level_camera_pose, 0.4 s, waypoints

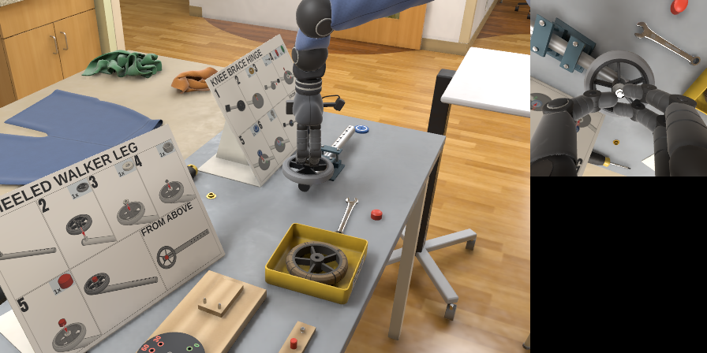R 102 667 1201, 1 100 -1, 4 -1 -100, 0, tips 0 -13 159, 15 15 161, -15 3 157. Base. Camera 1585, 0 51 86, 100 -1 0
R525667550501600499504499400000t500500500i500500500m500500500 B500500500

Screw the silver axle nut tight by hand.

R526667552500600499430499428000t500508495i500488494
